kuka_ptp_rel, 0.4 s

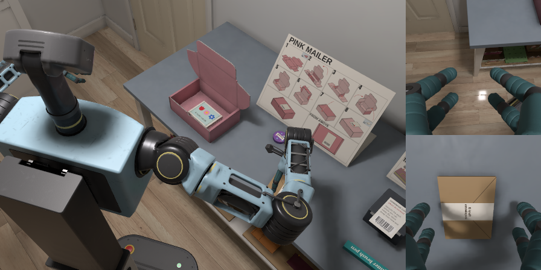R joints -41 71 23 105 70 -75 24, 333 -487 858, 0 0 -100, 96 -28 0, 106, tips 19 -61 131, 19 61 131, -19 61 131, -19 -61 131. L joints 0 62 -1 110 74 -64 71, 504 335 966, 49 -34 -81, -58 -82 0, 39, tips 19 28 131, 19 -28 131, -19 -28 131, -19 28 131. Torso joints 753. Base. Camera -366 -468 1981, 56 22 -80, 31 -95 -4

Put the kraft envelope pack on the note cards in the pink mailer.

R: PTP_REL {A1 -0.01, A2 0.04, A3 0.01, A4 0.20, A5 -0.08, A6 -0.08, A7 0.23}
R: GRIP(105.4)
L: PTP_REL {A1 -0.06, A2 -0.02, A3 0.08, A4 -0.20, A5 0.16, A6 0.05, A7 -0.25}
L: GRIP(39.6)
SET_base({forward -0.1, left 0.0, turn_left 0.00})
